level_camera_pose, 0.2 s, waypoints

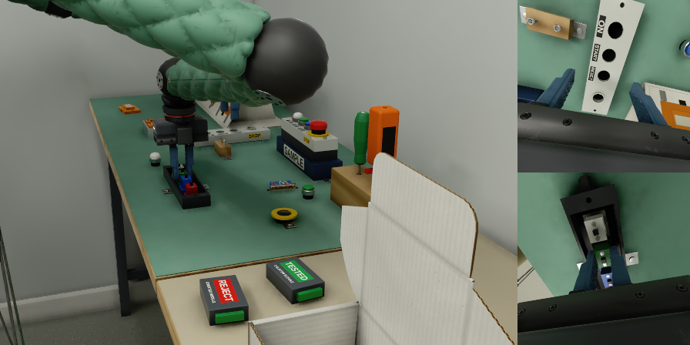R -168 467 1296, 0 100 0, 95 0 32, 19. L -78 412 1629, 0 100 0, -34 -1 94, 80. Base. Camera 498, 0 34 94, 100 0 0
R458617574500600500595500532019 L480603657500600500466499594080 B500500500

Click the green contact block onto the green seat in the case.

R458616574500600500595500532000 L481603657500600501466499594080
